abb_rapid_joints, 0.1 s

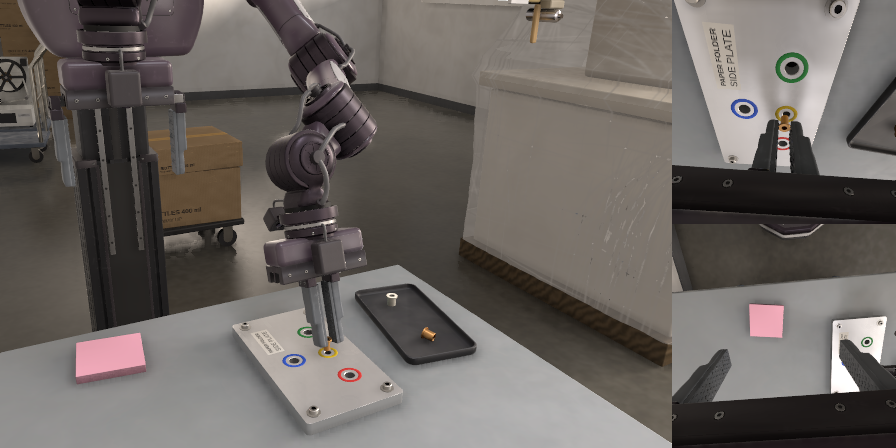R joints 107 23 -110 92 -76 15 158, 504 -87 229, 0 0 -100, 0 100 0, 110. L joints 49 12 -47 54 -53 -55 87, 655 100 42, 34 1 -94, 0 100 2, 11. Torso joints 816. Camera 1201 -211 421, -81 47 -35, 49 87 3
T_ROB_R: MoveAbsJ [106.8,22.7,-109.7,91.8,-76.5,14.9,158.3], vmax, fine, tool0;
T_ROB_R: g_MoveTo 110.0;
T_ROB_L: MoveAbsJ [48.5,12.3,-46.8,54.0,-53.0,-54.6,87.2], vmax, fine, tool0;
T_ROB_L: g_MoveTo 10.7;
Set_torso [815.6];

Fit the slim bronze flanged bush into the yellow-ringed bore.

T_ROB_L: MoveAbsJ [48.7,12.0,-47.2,53.6,-52.7,-54.8,87.0], vmax, fine, tool0;
T_ROB_L: g_MoveTo 0.2;
